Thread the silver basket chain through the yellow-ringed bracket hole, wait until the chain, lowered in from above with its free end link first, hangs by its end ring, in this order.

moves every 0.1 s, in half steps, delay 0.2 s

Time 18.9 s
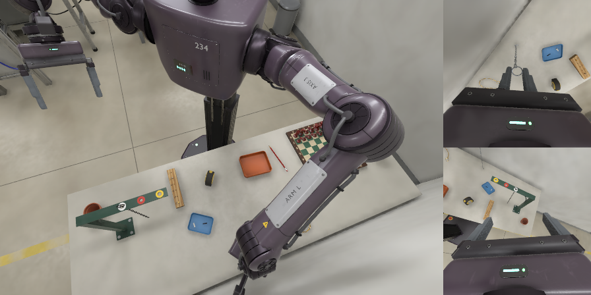C565 R409607326513578439430464438110e369576433 L524687240500600500414500552023e557570291

L502462502
L501450504500498500500
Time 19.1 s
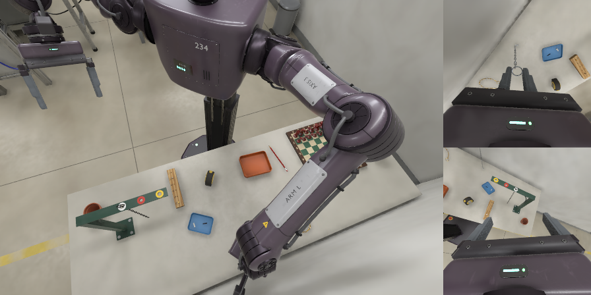C565 R409607326513578439430464438110e369576433 L524686240500600500414500552023e558569292

L501444506498498500500e518484513
L500440510498498502500e528488517
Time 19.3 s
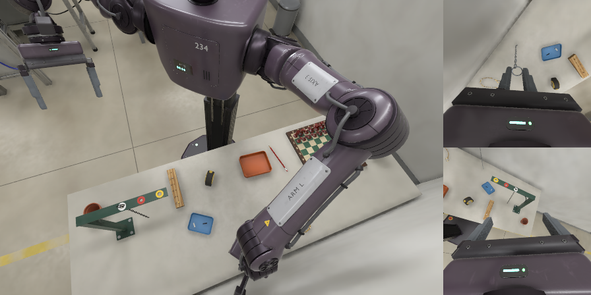C565 R409607326513578439430464438110e369576433 L524681240500600500414500552023e559566294

L500434510495498503500e525478522
L500426514495496503500e522470526
